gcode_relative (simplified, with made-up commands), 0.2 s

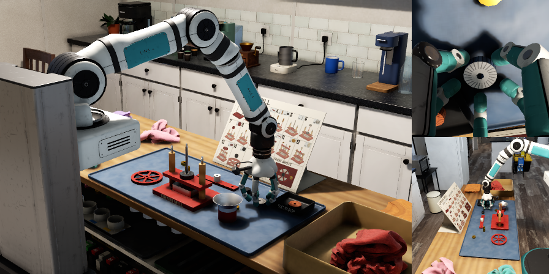R 622 -180 31, 0 0 -100, 97 25 0, 52, tips 0 -34 147, 33 -11 147, 20 27 147, -20 27 146, -33 -11 147. Base. Camera -710 -1021 804, 73 59 -34, 63 -78 0

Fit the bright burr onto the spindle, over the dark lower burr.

G91 G1 X-0.6 Y0.0 Z-5.3 A0.0 B0.0 C0.0 S52.3
